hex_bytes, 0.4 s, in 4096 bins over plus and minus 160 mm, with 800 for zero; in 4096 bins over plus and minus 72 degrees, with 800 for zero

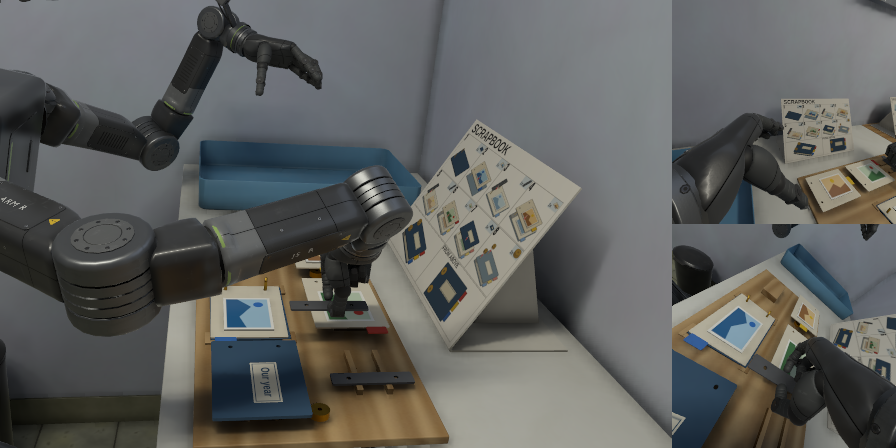R 37 451 845, -1 100 0, -17 0 99, 10, tips 18 29 107, 18 64 108, 7 45 65, -10 42 57, -21 41 52. L -73 229 1351, 33 66 -68, -94 28 -18, 96, tips 15 12 123, 21 -106 124, 4 -106 125, -13 -107 122, -28 -104 102. Base. Camera 521, 3 36 93, 100 -10 0

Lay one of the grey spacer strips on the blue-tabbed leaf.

AE2B4F80C7FB8167FFFFF800800800800800800800800800800800800800800800800800800800800800000800800800800800800800800800800800800800800800800800800
